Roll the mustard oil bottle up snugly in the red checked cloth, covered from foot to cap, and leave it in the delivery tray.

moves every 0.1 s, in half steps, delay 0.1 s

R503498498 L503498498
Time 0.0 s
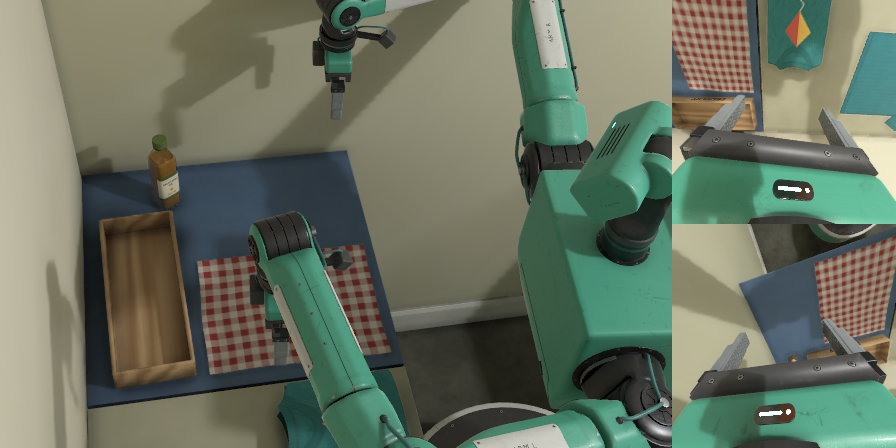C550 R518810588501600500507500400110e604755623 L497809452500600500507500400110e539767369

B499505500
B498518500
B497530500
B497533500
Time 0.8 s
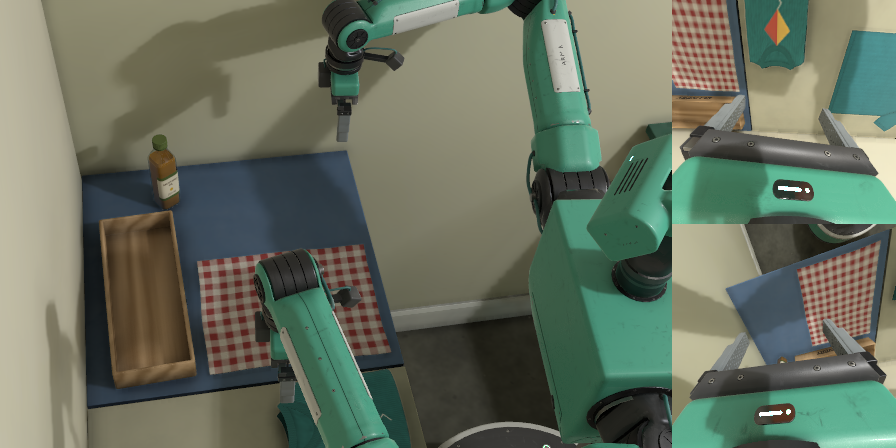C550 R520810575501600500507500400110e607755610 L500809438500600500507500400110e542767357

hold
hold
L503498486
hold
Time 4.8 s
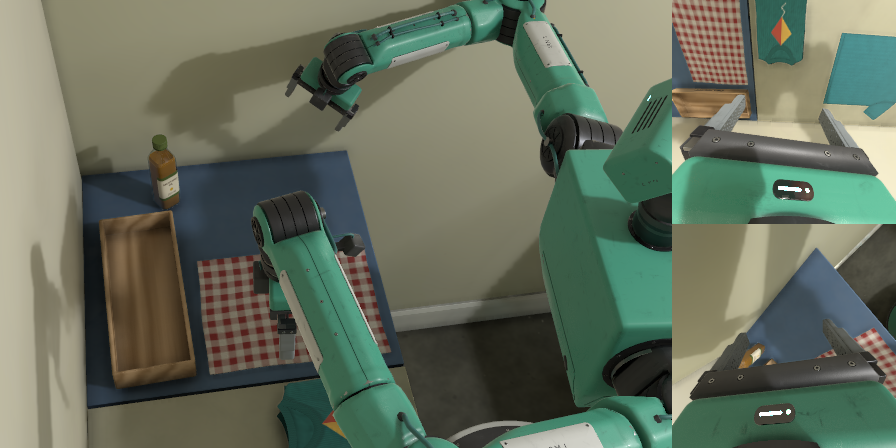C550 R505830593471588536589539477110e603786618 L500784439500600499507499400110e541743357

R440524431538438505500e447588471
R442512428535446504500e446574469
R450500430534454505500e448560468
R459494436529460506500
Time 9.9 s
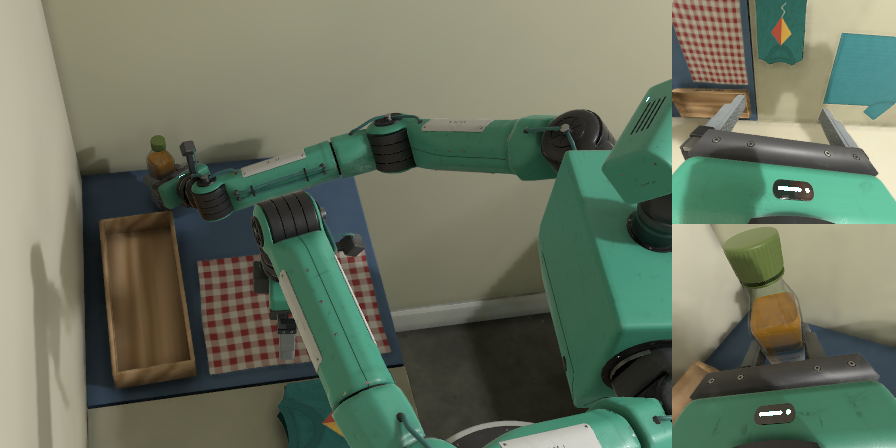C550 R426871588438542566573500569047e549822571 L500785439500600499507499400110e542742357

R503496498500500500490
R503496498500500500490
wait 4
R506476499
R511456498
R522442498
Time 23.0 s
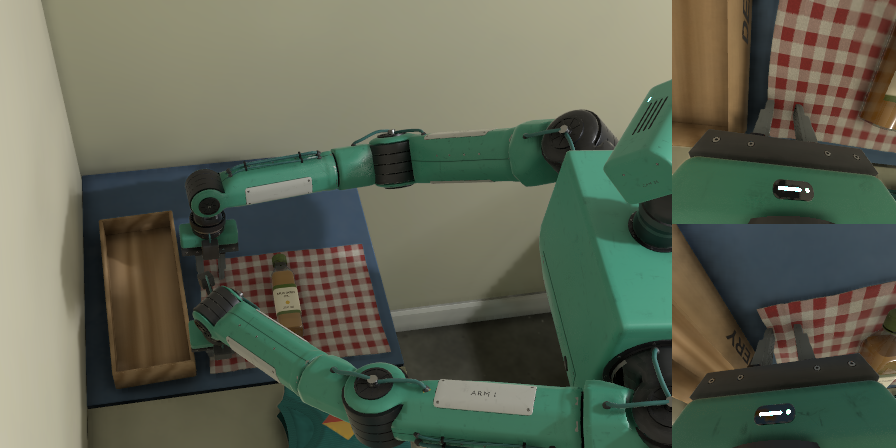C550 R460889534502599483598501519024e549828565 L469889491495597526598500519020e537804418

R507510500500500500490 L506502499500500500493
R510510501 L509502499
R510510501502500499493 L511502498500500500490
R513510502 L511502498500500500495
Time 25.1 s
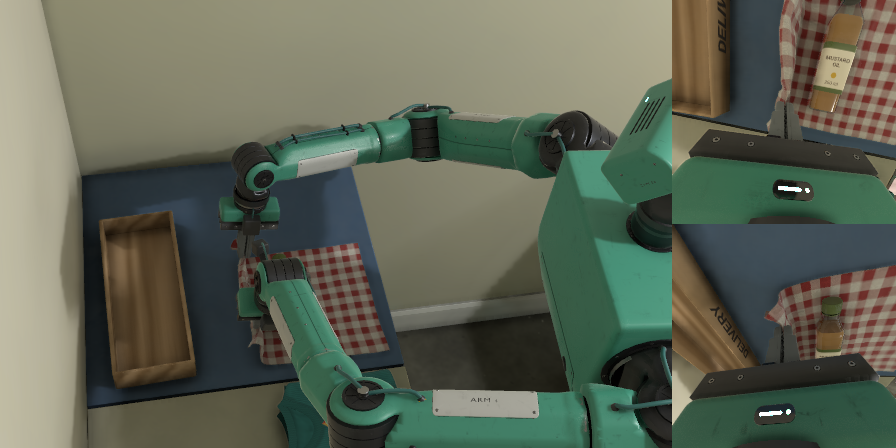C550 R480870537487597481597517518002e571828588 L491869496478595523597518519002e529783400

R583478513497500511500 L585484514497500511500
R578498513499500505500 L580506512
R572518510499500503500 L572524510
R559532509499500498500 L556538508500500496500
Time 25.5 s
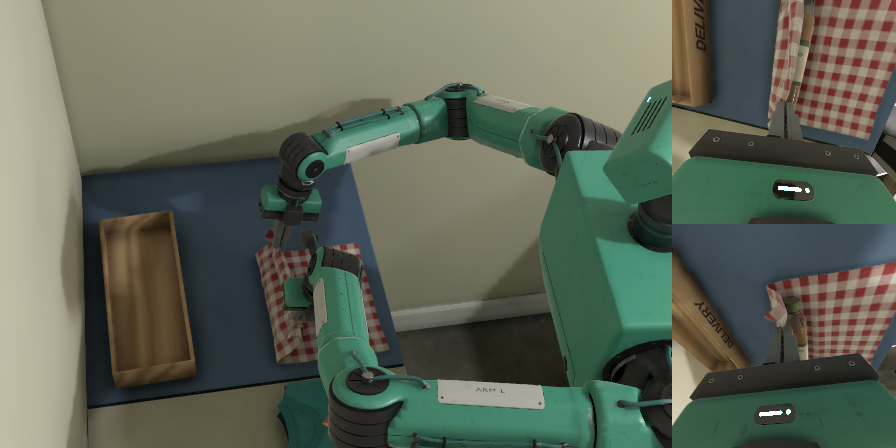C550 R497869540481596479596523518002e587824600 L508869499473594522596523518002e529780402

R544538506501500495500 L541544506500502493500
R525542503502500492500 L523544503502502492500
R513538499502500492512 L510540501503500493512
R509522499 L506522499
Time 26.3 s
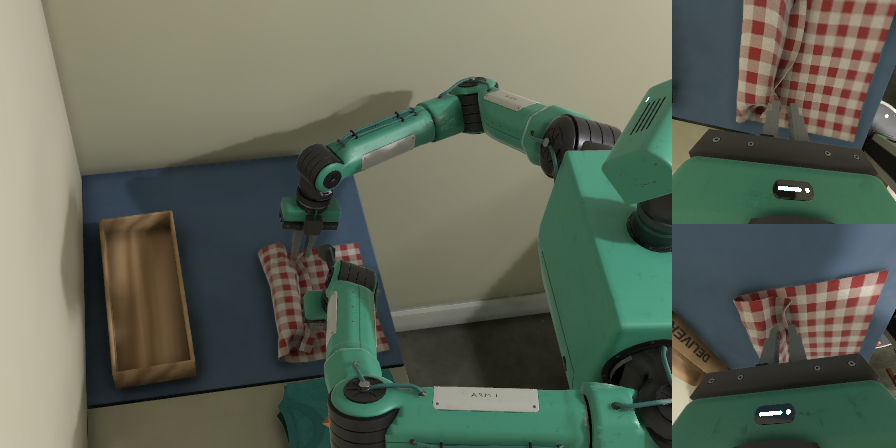C550 R505875542486597480597517518017e592823602 L516876500478594525597518519018e530786400

R499456463509500499517 L517444466523502500511e498476424
R489478439513502499500 L510460454527502498500
R480498421515502498523 L504480449530502496521
R477508416517502497500 L500490446532504495500
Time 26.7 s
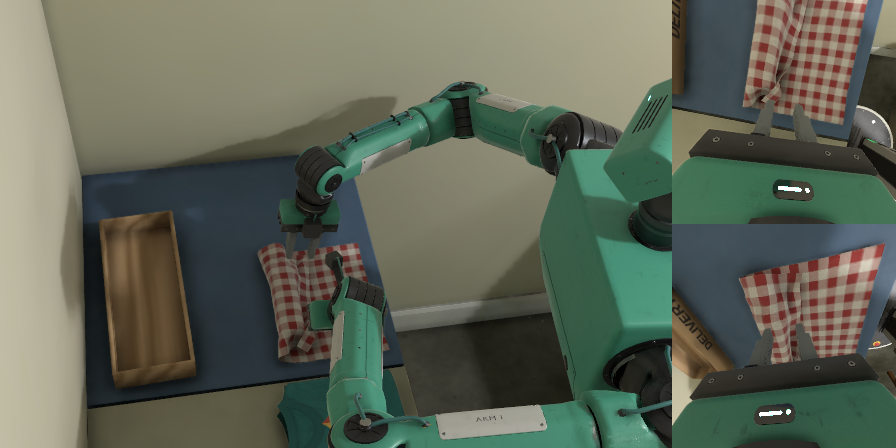C550 R503870531487599489597515519055e582827595 L518867491480588543597512521049e531784380

R477510420517502497525 L499490444532504495521
R485524441514502492500 L499490444532504495500
R493538465509502488500 L499490449531504493530
R498542485505500485500 L501490460525504494500e524496439
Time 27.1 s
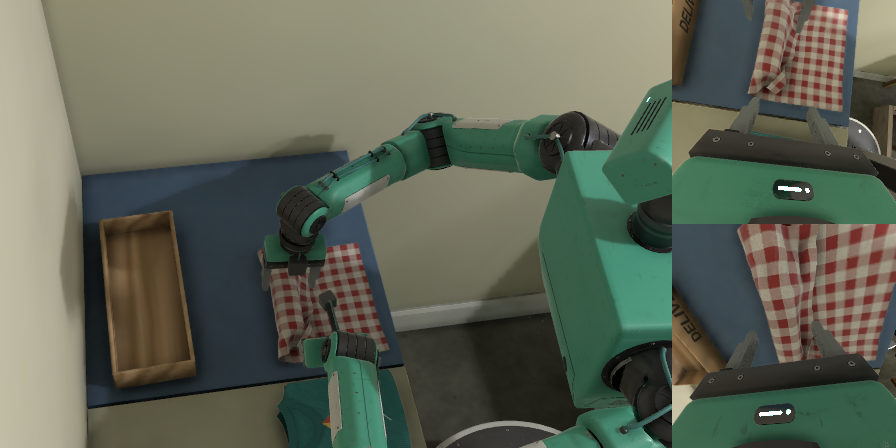C550 R499875518493600499598507518080e570834582 L517865479485576563598503519091e537789359

R501538497503500486500 L501492471518502499500e516490460
R503522501 L501496486509500499500e507494481
R503508501501500497500 Le502502496
hold
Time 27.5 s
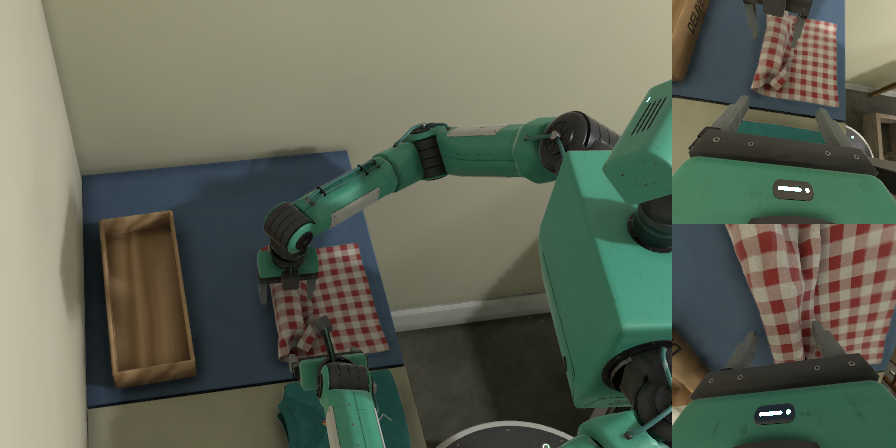C550 R499881517500600501598500519080e568835579 L517864475487571569598500519100e540788353

R502498499 L503498498
hold
hold
hold
R501496502 L505498497
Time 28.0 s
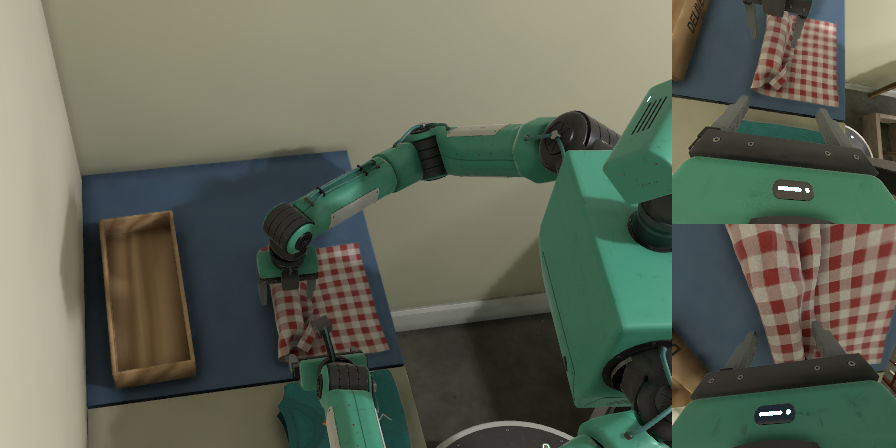C550 R499881517500600501598500519080e568835579 L517864475487571569598500519100e540788353

hold
hold
L504498500
hold
R502498499500500500460
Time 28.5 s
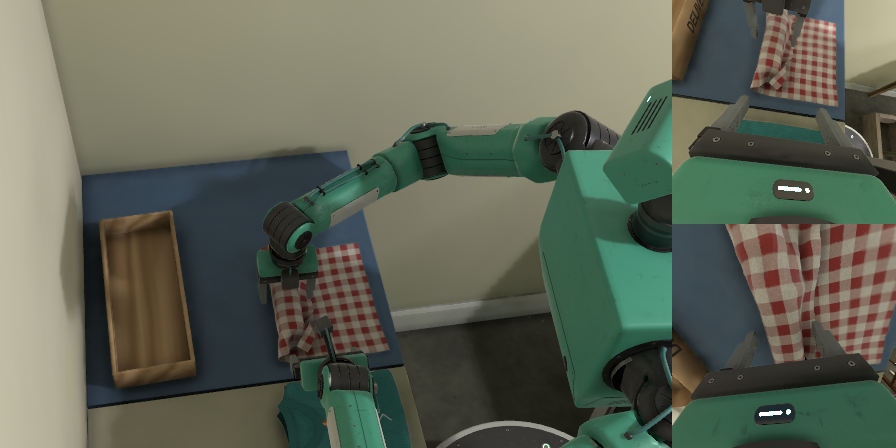C550 R499881518500600501598500519080e568835579 L517864475487571569598500519100e540789352

R502498499500500500460
R502498499500500500460
R502498499500500500460
R503498498500500500490
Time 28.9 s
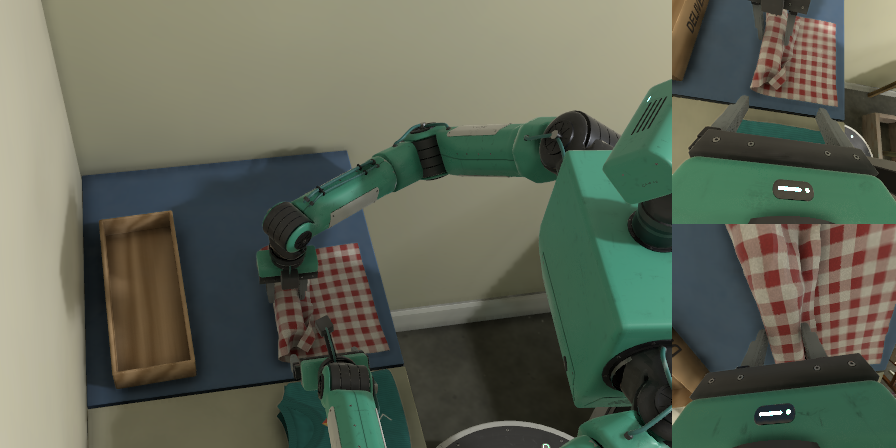C550 R499881518500600501598500519049e568835579 L517864475487571569598500519100e540789352

R503498498500500500490
R504498500498500515490
R505494501493500542500
R509492504487500567500
R511494503486500581500e617506562
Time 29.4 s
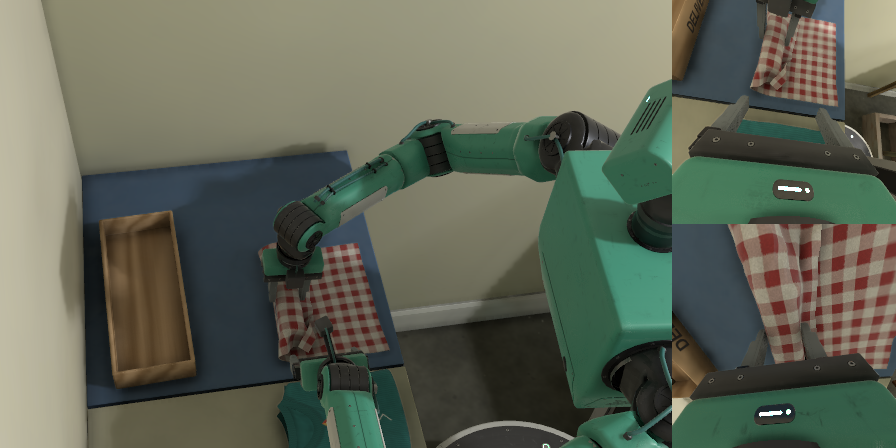C550 R499880518480598497596521518049e580835587 L517864475487571569598500519100e540789352

R510498501485500584500e625512548
R509500499485498579500e623518528
R511502498486498574500
R513504499490498560500
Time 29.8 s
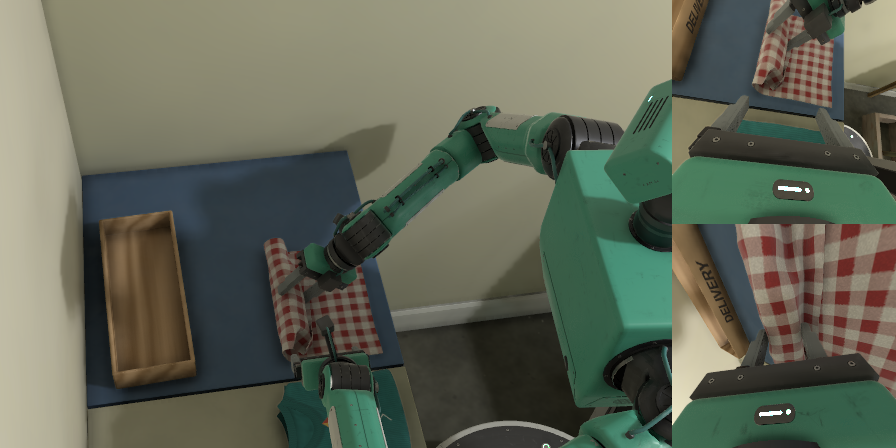C550 R501880518428568487567573513049e607839594 L517864475487571569598500519100e540788352

R514506501494500544500
R510504501496500524500
R504504500501500509510
R500504500501500502506
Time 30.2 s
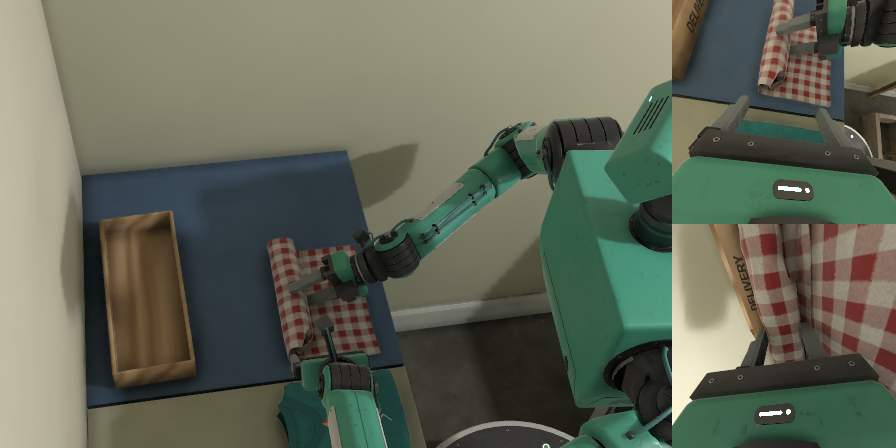C550 R504881518413546483545589508049e619844590 L517864475487571569598500519100e540788352

R500504500
hold
R503504501502500492500
R515502502505500478500
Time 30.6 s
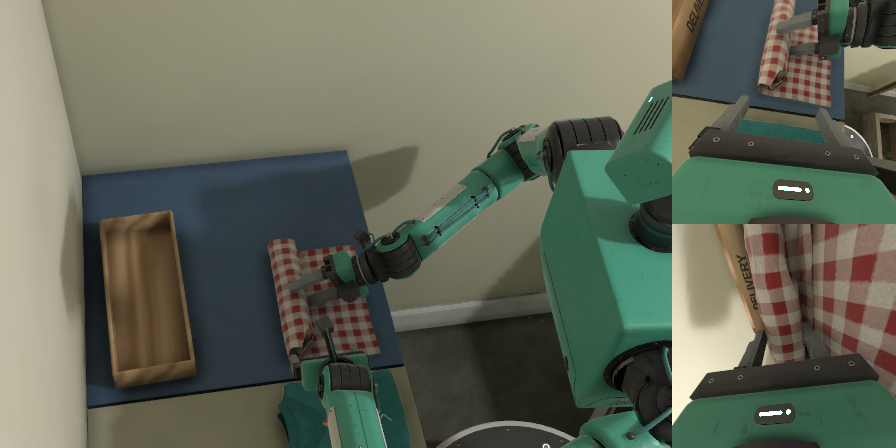C550 R504880518412544483544590508053e619844591 L517864475487571569598500519100e540788352

R521496504508502460500
R514488503511502444500 L502498499
R501484502513500433515
R492490498514500423500
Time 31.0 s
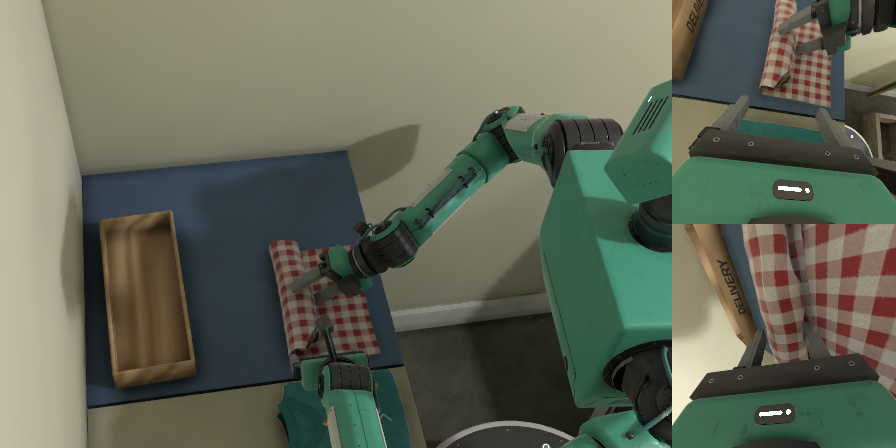C550 R506880519426566487565575512055e608837596 L517864475487571569598500519100e540788352

R489494493514500419513
R490500492513498422500
R496502493512498432500
R500502496509498450500
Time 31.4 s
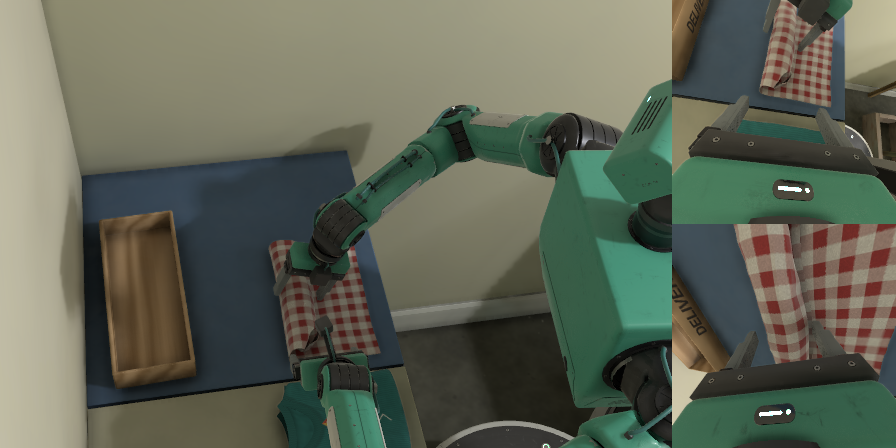C550 R504880519473596495595527517080e582834590 L517864475487571569598500519100e540788352

R502502499506500468460
R504500500502500485460
R502498499501500497460
R502498499500500500490
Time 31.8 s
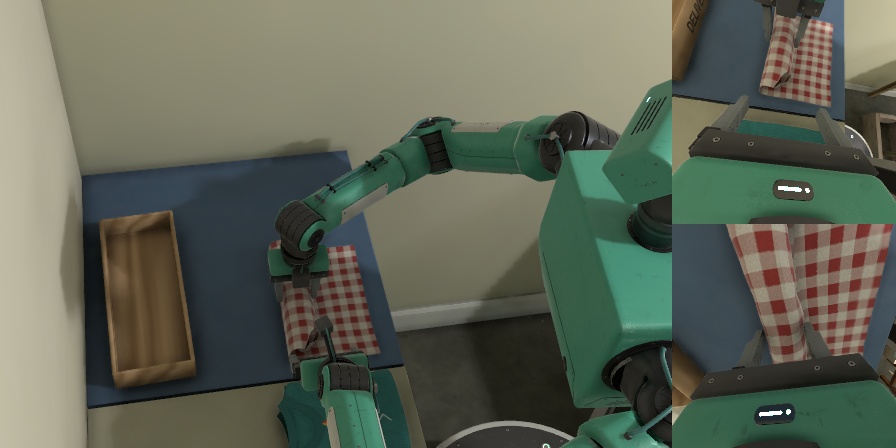C550 R504881519500600500598500519049e572834582 L517864475487571569598500519100e540789352

R502498499499500510490
R504496500494500536490e549506531
R509492504489500563500
R512494504487500578500
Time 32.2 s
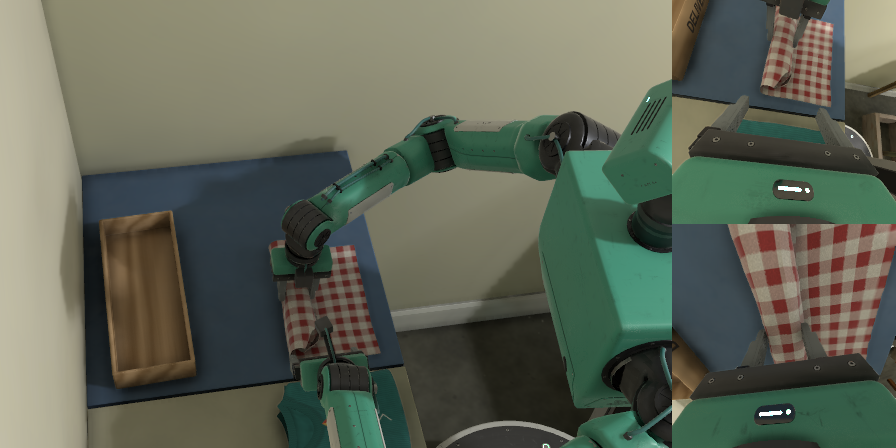C550 R504880519482598497597518518049e582834589 L517864475487571569598500519100e540789352

R511498503485500584500
R512500500486498581500
R511502498486498574500
R512504497488498561500e613536485
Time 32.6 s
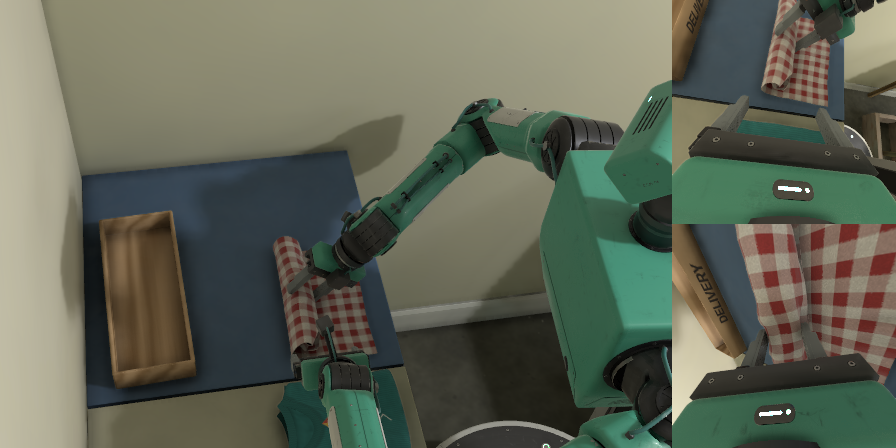C550 R506880519435575489574566514049e601834597 L517864475487571569598500519100e540789352

R514508501492498549500e602544468
R512508500496500528500e565532472
R507506500497500511510e524516485
R502506499501500502506
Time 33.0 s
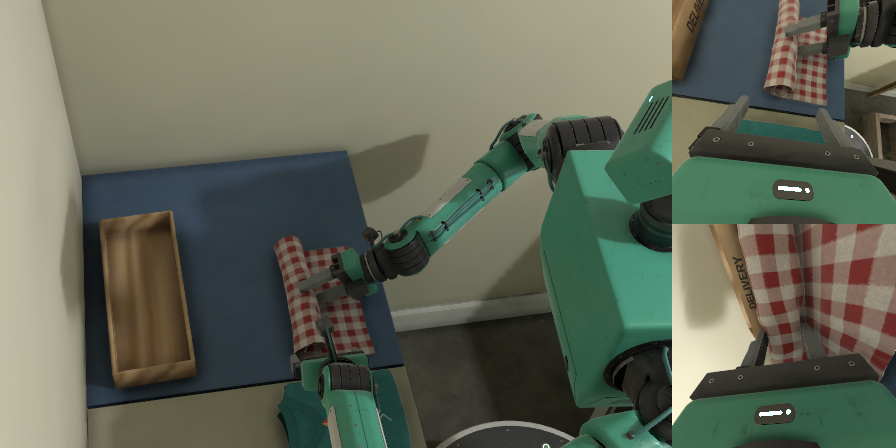C550 R509881519412545483544589509049e623842593 L517864475487571569598500519100e540788352

hold
R501508502501502497500
R501504502500502496500
R511500503504500484500
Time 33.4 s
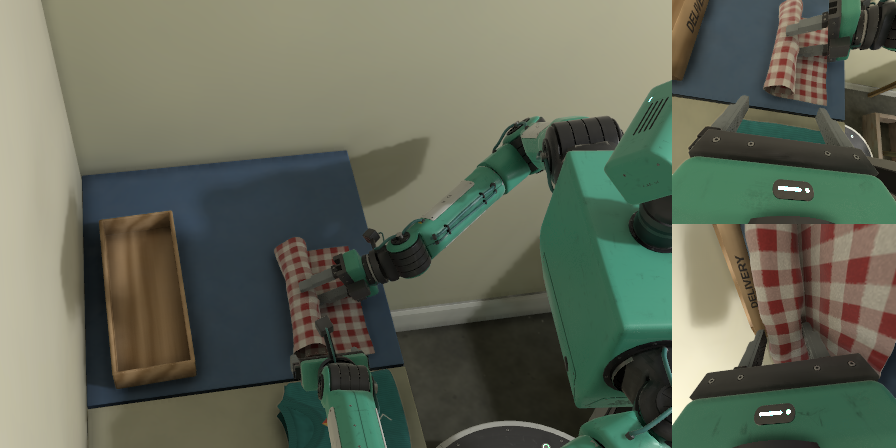C550 R509881519412544483544590509053e623842592 L517864475487571569598500519100e540788352

R521496504506500468500
R516490504509502450500
R505484501513502436515
R493488497514500426500
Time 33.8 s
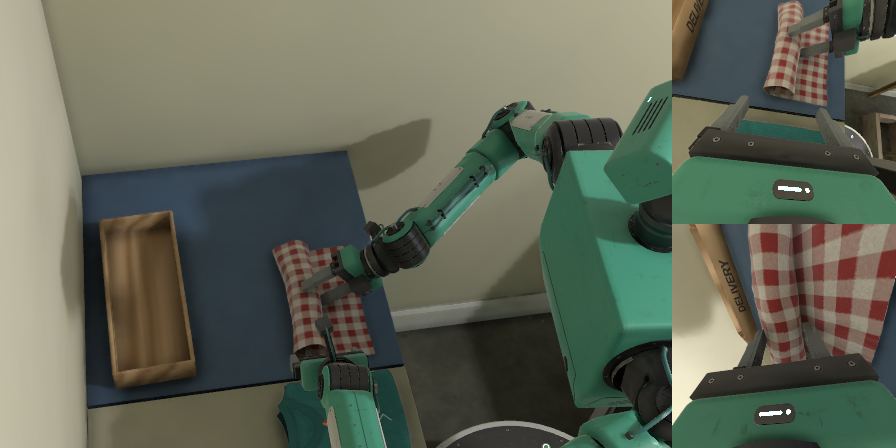C550 R511880520428568487567573512056e606833599 L517864475487571569598500519100e540788352

R489494493515500421513
R490498492513500422500
R494502494512498427500
R498504497510498443500
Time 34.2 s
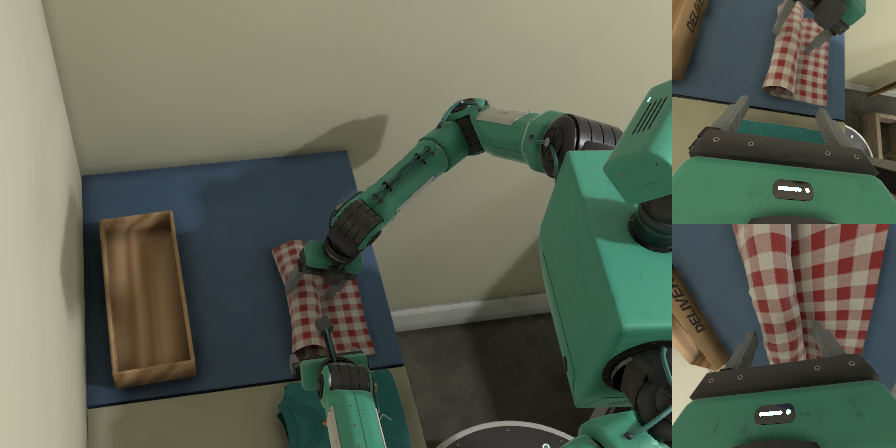C550 R509880520475597496595525517080e582833590 L517864475487571569598500519100e540789352

R500502496508500463500
R502500496505500481500
hold
hold
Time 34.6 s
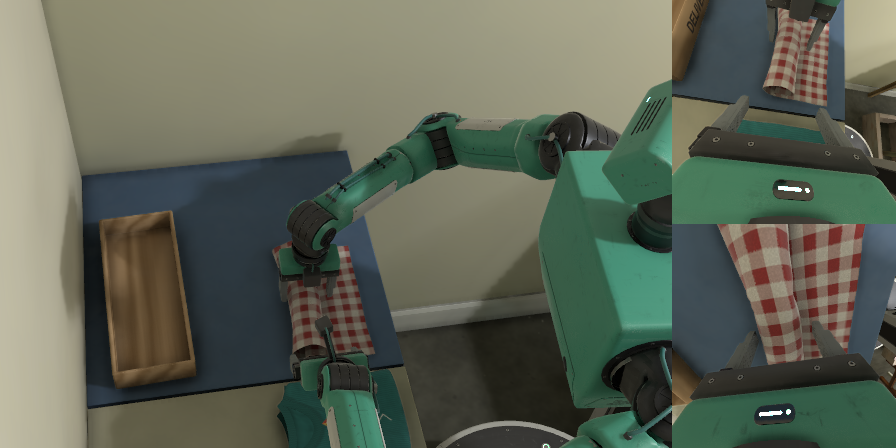C550 R509881519499600501598500519080e574834585 L517864475487571569598500519100e540789352

hold
R493500497500500500492
R486500497500500500460
R491498496500500500460
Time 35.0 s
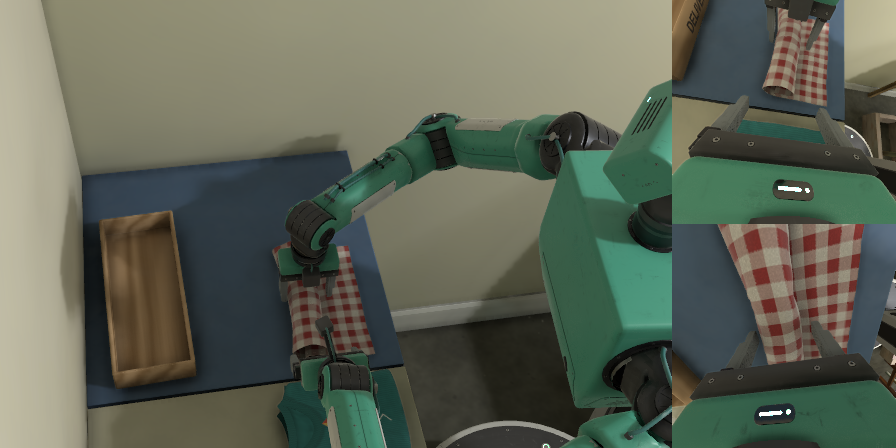C550 R507881519500600501598500519062e573834584 L517864475487571569598500519100e540789352

R499496498500500500490
R502496499498500501490
R502496499499500505490
R504494500495500531490
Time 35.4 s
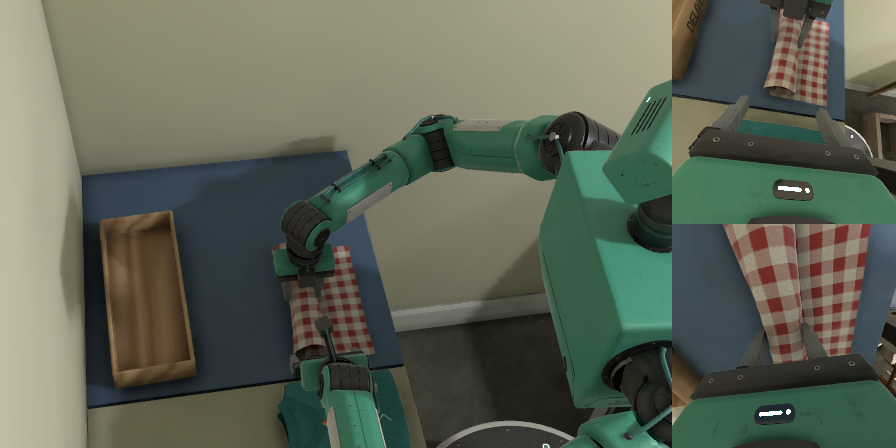C550 R507881519500600500598500519049e573834584 L517864475487571569598500519100e540789352

R508492502491500559500e582498551
R511492503486500577500
R511494503484500582500
R510498501485500579500
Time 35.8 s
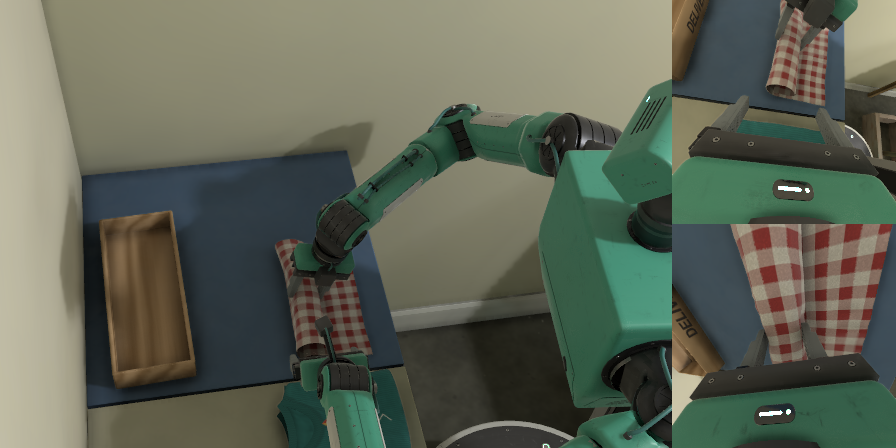C550 R508880520456590492588545516049e595832596 L517864475487571569598500519100e540788352

R509500499487500576500
R511502498488498566500
R513504499492498552500
R512504500496500533500
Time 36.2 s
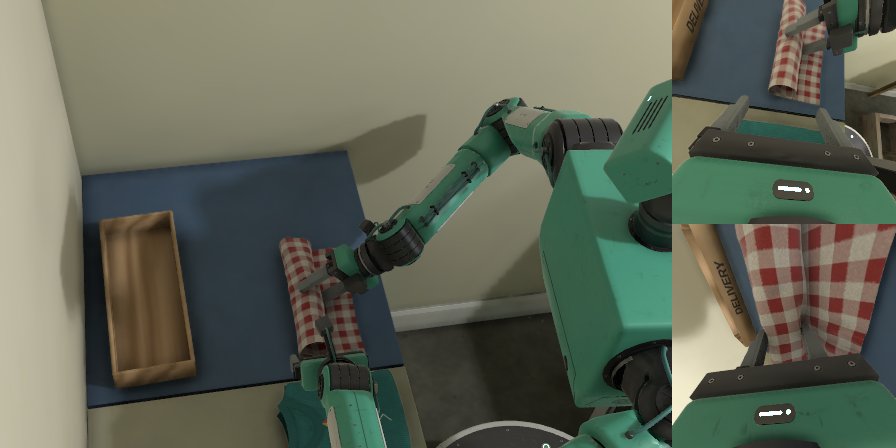C550 R510881520420558485558581510049e614835598 L517864475487571569598500519100e540788352

R507504500499500514510
R502502499500500504506
hold
R510502501503500486500
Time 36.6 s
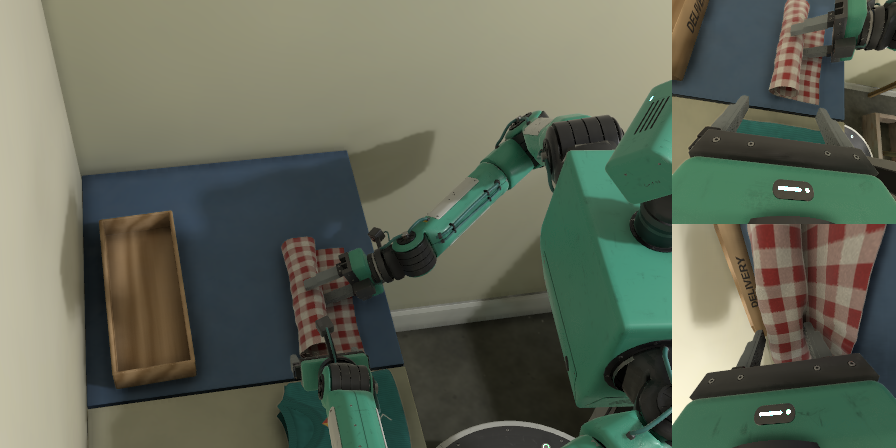C550 R511881520412544483543590509054e624840594 L517864475487571569598500519100e540788352

R521498504506500468500
R518492503509502450500
R507484500512502439515
R496484498513500429500e381478497
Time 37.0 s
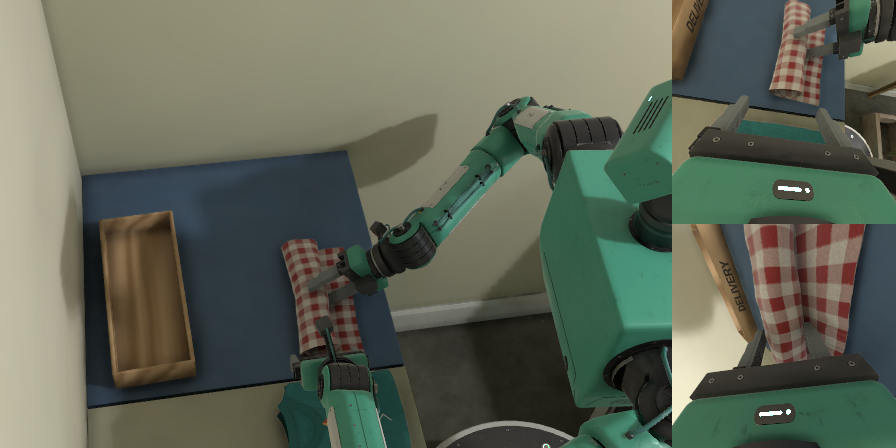C550 R514880521426566487565575512057e609831601 L517864475487571569598500519100e540788352

R488492496515498421513e374500469
R489498493515498421500e377516448
R494502494514498426500
R499502494510498440500
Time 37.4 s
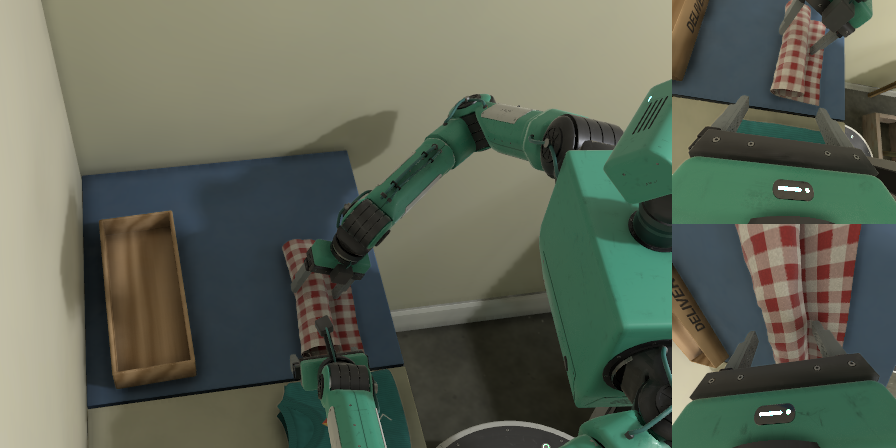C550 R512880521467594495593534517080e590832595 L517864475487571569598500519100e540788352

R500502496507500458460
R502500499504500476460
R502498499502500492460
R502498499500500500490
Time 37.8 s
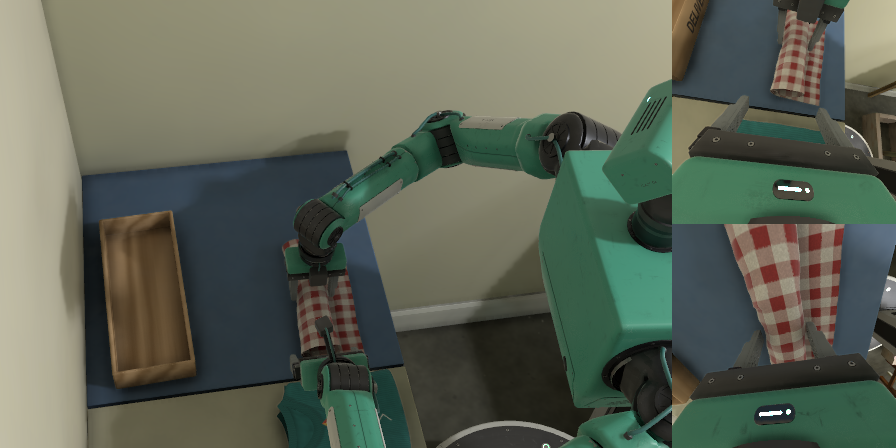C550 R511881520500600500598500519049e576834586 L517864475487571569598500519100e540789352

R502498499499500503490
R504498500497500523490
R505494501492500552490
R509492504487500571500
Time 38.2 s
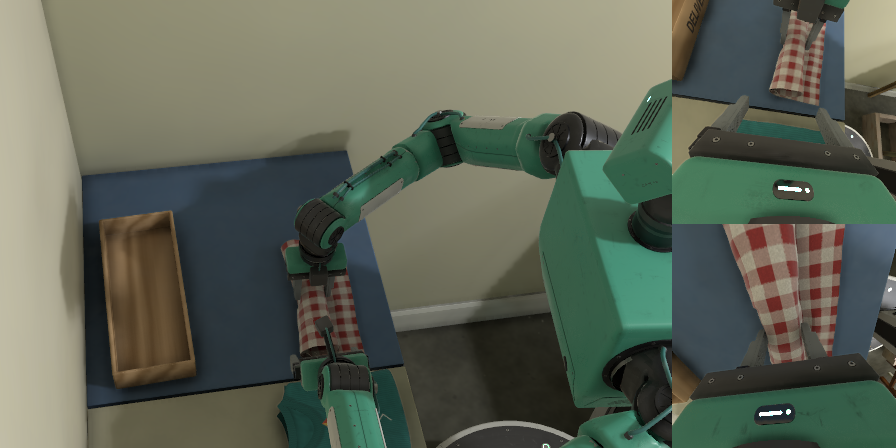C550 R512880520488599499598512518049e584833591 L517864475487571569598500519100e540789352

R511494503484500582500
R510498501486500581500
R511500498487498576500
R511504498487498567500
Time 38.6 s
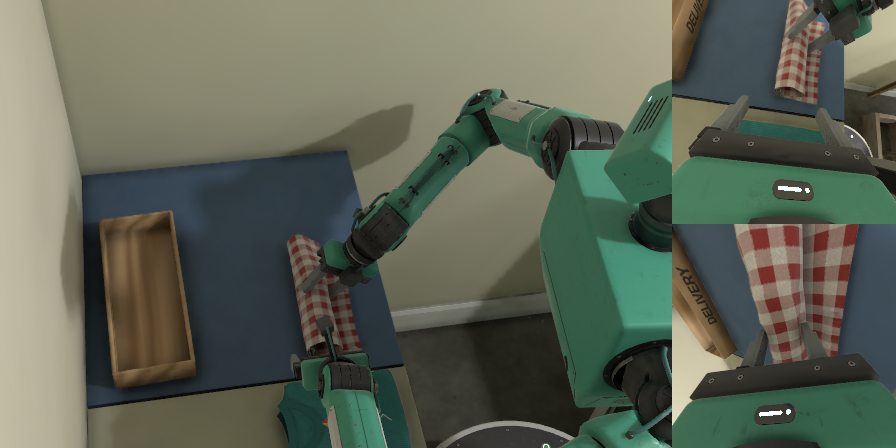C550 R514880521436576489574565514049e608831601 L517864475487571569598500519100e540788352

R513504499489498556500
R514506501494500541500
R509506499499500522500
R504504500500500507510
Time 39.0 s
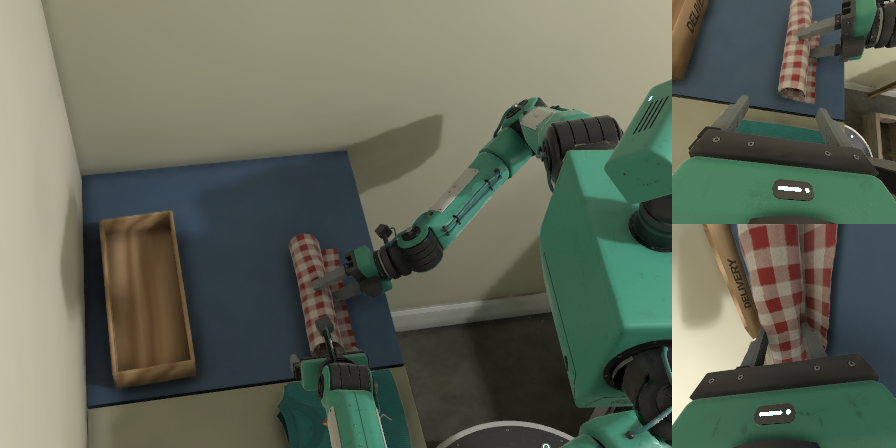C550 R516881521414548483547588509049e624835598 L517864475487571569598500519100e540788352

R500504500500500500506
hold
hold
R504504502502502492500
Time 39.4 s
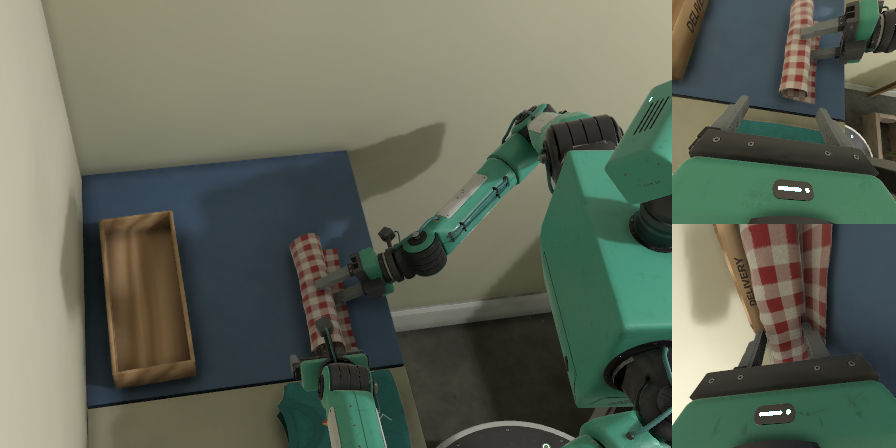C550 R516881521412544483543590508054e627837597 L517864475487571569598500519100e540788352

R515500502506502475500
R521494504508502460500
R511488503511500444500
R500484500513500433515e390472511
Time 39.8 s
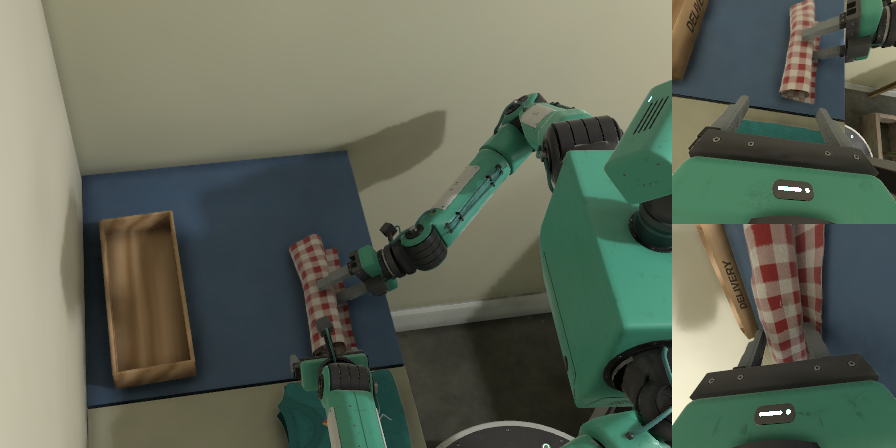C550 R519880521423562486561578511055e614829603 L517864475487571569598500519100e540788352

R492488498515500425500
R490496495515500421524
R491500494514500423500
R494502494511498433500
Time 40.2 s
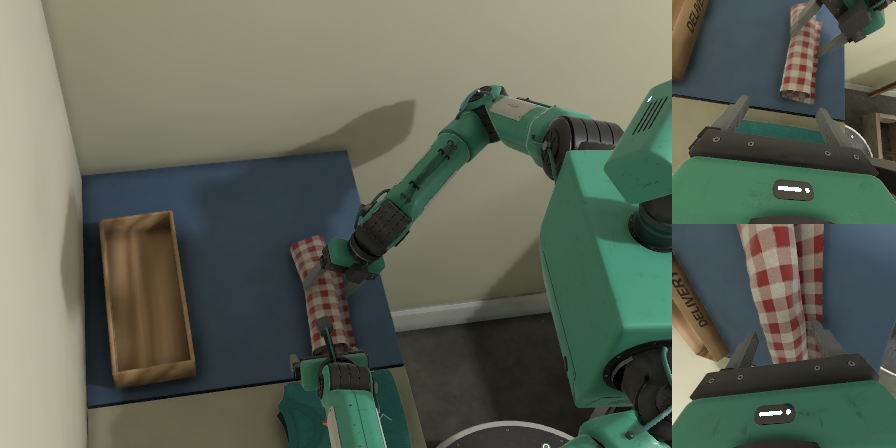C550 R517880522466594495593534517080e590830596 L517864475487571569598500519100e540788352

R499504494508498448500
R501502497506500468500
R502500499503500486500
hold
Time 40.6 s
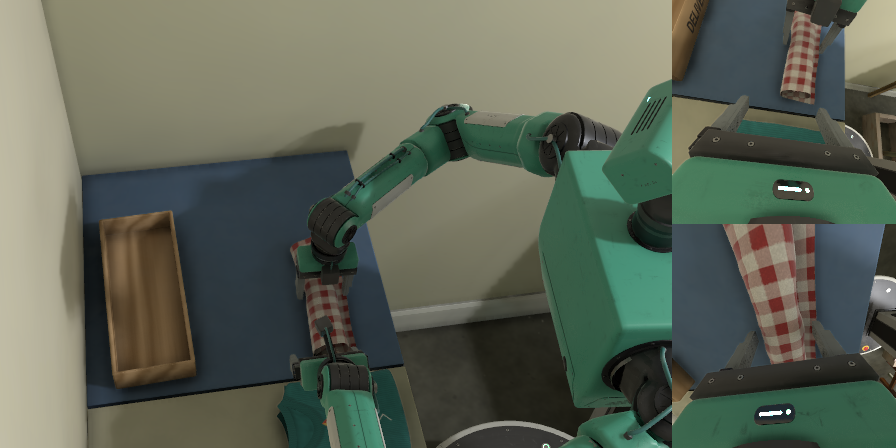C550 R516881521499600500598501518080e580833589 L517864475487571569598500519100e540789352

hold
R502498499500500500500
R501498497500500500492
R496498498
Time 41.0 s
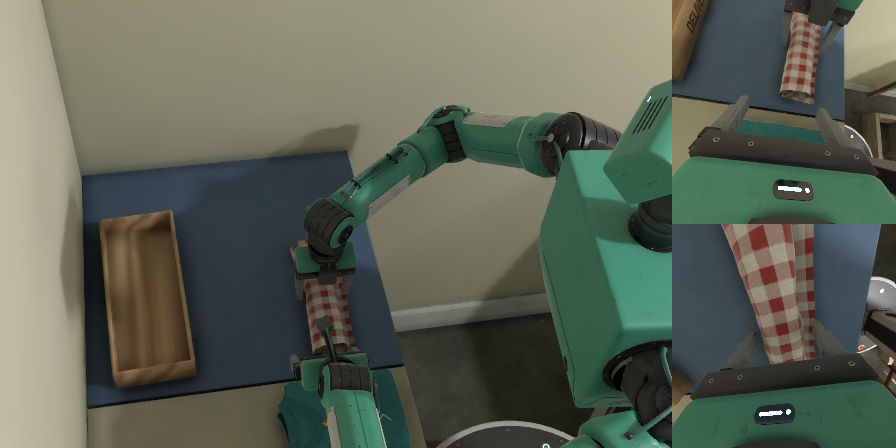C550 R516881521500600500598500519080e579833589 L517864475487571569598500519100e540789352

R492498498500500500460
R495496499500500500460
R499496498500500500490
R501498497501500502490
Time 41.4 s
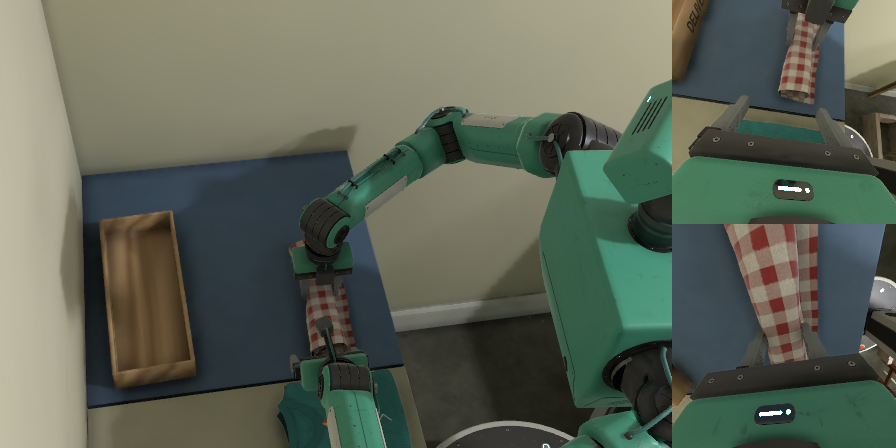C550 R515881521500600500598500519050e579833589 L517864475487571569598500519100e540789352

R502496499499500510490
R504494500494500536490
R508492502489500563500
R511492503485500579500
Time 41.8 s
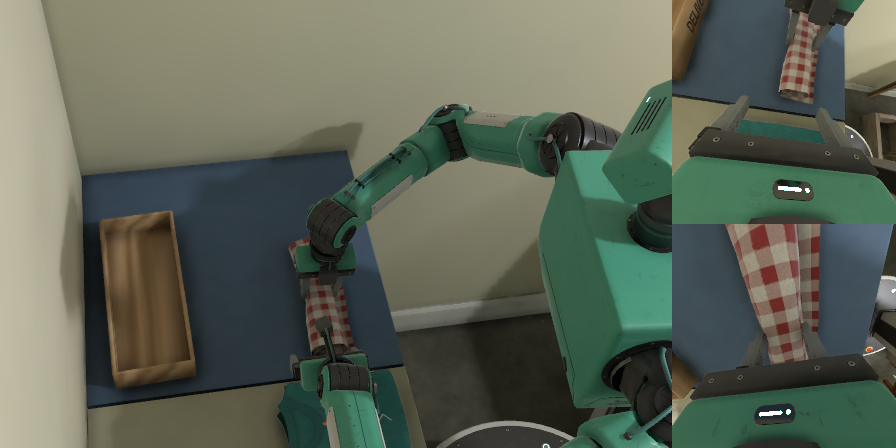C550 R515880521482598497597518518050e588831595 L517864475487571569598500519100e540789352

R511494503484500582500
R512498500486500577500e614500526
R509500499489498570500e611518502
R511502498490498560500e604528486
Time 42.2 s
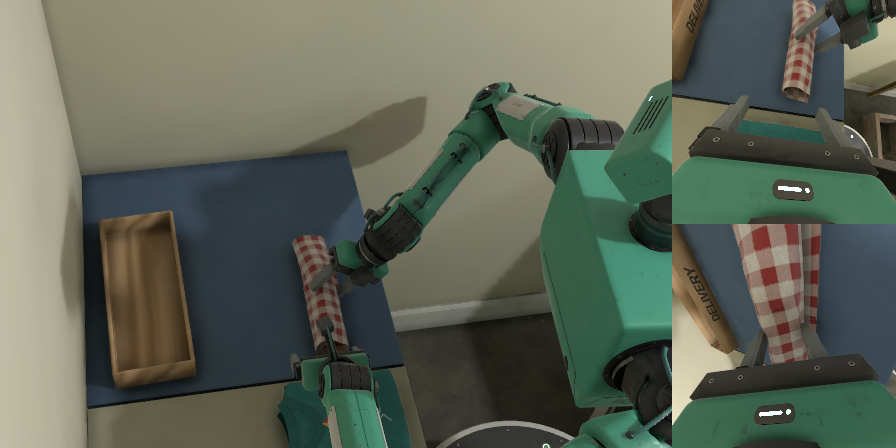C550 R518880521431572487570570513050e613830602 L517864475487571569598500519100e540788352

R513506499491498550500e597536474
R512506500495500534500e571532474
R507506500499500514510
R502504499502500503505
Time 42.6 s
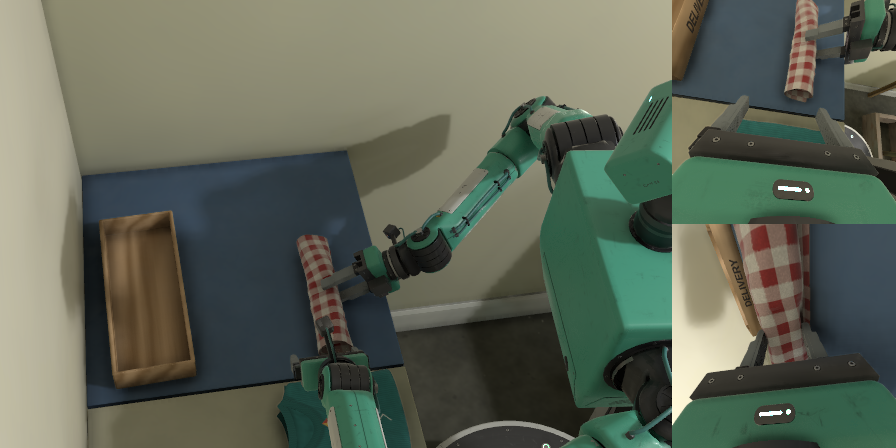C550 R520881521412545483545589508050e629835598 L517864475487571569598500519100e540788352

hold
R508506502502502485500
R519498505505502469500
R518492503510500454500
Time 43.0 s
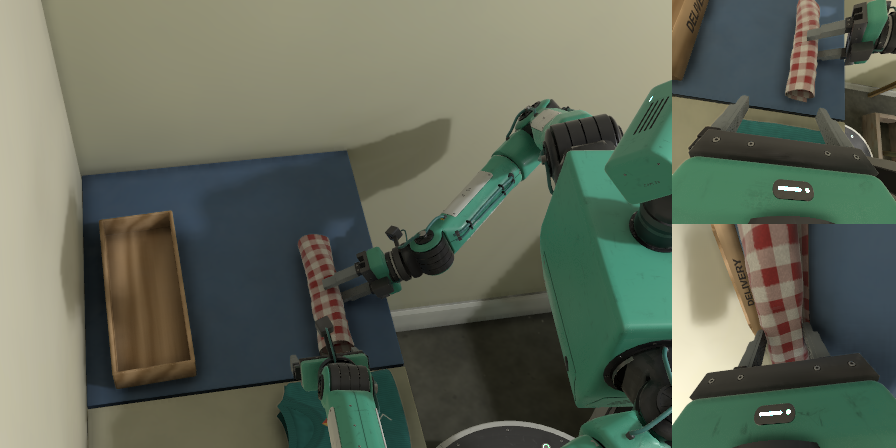C550 R520881522414547484547588509054e628834599 L517864475487571569598500519100e540788352

R507484500512500443500
R497486499513500433515
R491492496514500426500
R490496495513500424524
